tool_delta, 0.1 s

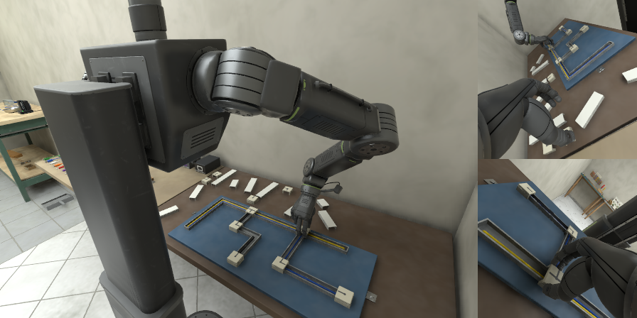R 189 556 630, 0 100 -1, -60 0 -80, 31, tips 13 16 104, 20 59 105, 5 59 106, -9 36 47, -18 35 43. L -247 441 984, 0 100 0, -85 0 53, 50, tips 13 -8 105, 20 -71 105, 5 -70 105, -9 -34 56, -18 -33 50. Base. Camera 580, -2 42 91, 100 5 0

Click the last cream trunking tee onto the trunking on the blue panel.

R500500501500500500485t501517496i499492498m500491497r500500500l500500500 L500500500500500500501t500499499i500500500m500499500r500500500l501500499 B500500500
